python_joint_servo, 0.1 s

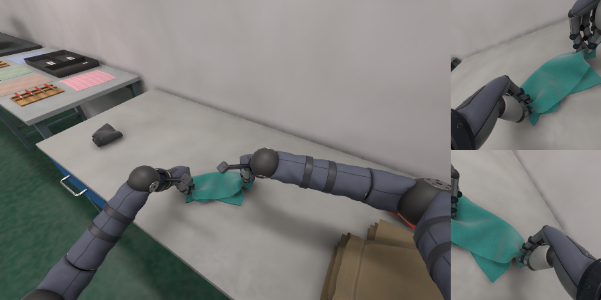R joints 69 32 -84 103 35 -73 70, 572 -70 860, 3 0 -100, 99 11 3, 2, tips 15 37 125, 21 54 126, 3 54 126, -12 47 122, -27 49 109. L joints 22 25 -27 107 29 -71 30, 552 123 828, 2 -25 -97, -99 16 -6, 2, tips 15 -35 125, 22 -53 126, 4 -51 125, -13 -47 122, -28 -49 110. Torso joints 671. Base. Head 0 42. Camera 134 0 1389, 74 0 -67, 0 -100 0
right.servo_j([1.197, 0.556, -1.472, 1.795, 0.609, -1.269, 1.226])
right.gripper.move(0.002)
right.move_thumb(0.015, 0.037, 0.125)
right.move_index(0.021, 0.054, 0.126)
right.move_middle(0.003, 0.054, 0.126)
right.move_ring(-0.012, 0.047, 0.122)
right.move_little(-0.027, 0.049, 0.109)
left.servo_j([0.391, 0.444, -0.476, 1.871, 0.499, -1.246, 0.516])
left.gripper.move(0.002)
left.move_thumb(0.015, -0.035, 0.125)
left.move_index(0.022, -0.053, 0.126)
left.move_middle(0.004, -0.051, 0.125)
left.move_ring(-0.013, -0.047, 0.122)
left.move_little(-0.028, -0.049, 0.110)
torso.move(0.671)
base.move(0.000, 0.000, 0.000)
head.move(-0.001, 0.731)

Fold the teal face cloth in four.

right.servo_j([1.186, 0.544, -1.477, 1.820, 0.588, -1.298, 1.257])
right.gripper.move(0.000)
right.move_thumb(0.016, 0.053, 0.120)
right.move_index(0.020, 0.044, 0.123)
right.move_middle(0.004, 0.048, 0.123)
left.gripper.move(0.000)
left.move_thumb(0.017, -0.053, 0.118)
left.move_index(0.020, -0.042, 0.121)
left.move_middle(0.004, -0.047, 0.123)
left.move_little(-0.027, -0.049, 0.110)
